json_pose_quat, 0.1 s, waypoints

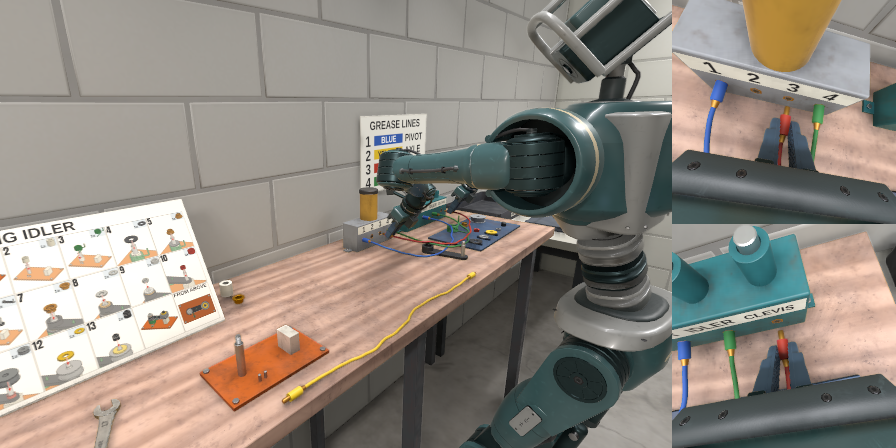R 665 -410 48, 53 8 -85, 14 -99 0, 13. L 609 -1 48, 58 8 -81, 15 -99 1, 12. Base. Camera -256 858 451, 77 -56 -29, -59 -80 -3
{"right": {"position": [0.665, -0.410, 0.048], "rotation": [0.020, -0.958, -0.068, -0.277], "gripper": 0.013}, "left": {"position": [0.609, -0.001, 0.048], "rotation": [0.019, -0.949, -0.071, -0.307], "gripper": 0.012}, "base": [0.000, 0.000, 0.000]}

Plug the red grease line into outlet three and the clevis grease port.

{"right": {"position": [0.689, -0.405, 0.048], "gripper": 0.000}, "left": {"position": [0.630, 0.003, 0.048], "gripper": 0.000}, "base": [0.001, 0.000, 0.001]}
